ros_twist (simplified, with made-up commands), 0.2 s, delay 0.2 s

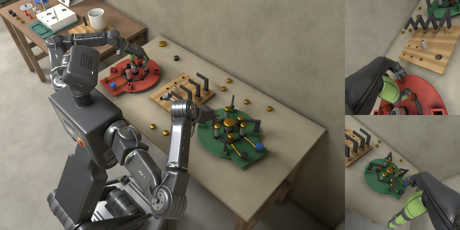R 298 -360 1154, 1 0 -100, 100 -1 1, 96, tips 15 -12 123, 21 106 124, 4 106 125, -13 107 122, -28 104 102. L 478 261 993, 1 -2 -100, -83 56 -2, 30, tips 15 -25 124, 23 -69 125, 6 -69 125, -10 -40 66, -22 -39 59. Base. Camera -256 -847 2082, 42 50 -76, 72 -69 -6

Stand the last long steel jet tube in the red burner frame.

right_twist: {linear: {x: 0.000, y: 0.000, z: 0.000}, angular: {x: 0.00, y: 0.00, z: 0.00}}
right_gripper: {position: 0.096}
right_thumb: {thumb_x: 0.000, thumb_y: 0.000, thumb_z: 0.000}
right_index: {index_x: 0.000, index_y: 0.000, index_z: 0.000}
right_middle: {middle_x: 0.000, middle_y: 0.000, middle_z: 0.000}
right_ring: {ring_x: 0.000, ring_y: 0.000, ring_z: 0.000}
right_little: {little_x: 0.000, little_y: 0.000, little_z: 0.000}
left_twist: {linear: {x: 0.094, y: -0.247, z: -0.032}, angular: {x: 0.02, y: 0.03, z: 0.14}}
left_gripper: {position: 0.029}
left_thumb: {thumb_x: 0.000, thumb_y: 0.000, thumb_z: 0.000}
left_index: {index_x: 0.000, index_y: 0.000, index_z: 0.000}
left_middle: {middle_x: 0.000, middle_y: 0.000, middle_z: 0.000}
left_ring: {ring_x: 0.000, ring_y: 0.000, ring_z: 0.000}
left_little: {little_x: 0.000, little_y: 0.000, little_z: 0.000}
cmd_vel: {linear: {x: 0.000, y: 0.000}, angular: {z: 0.00}}
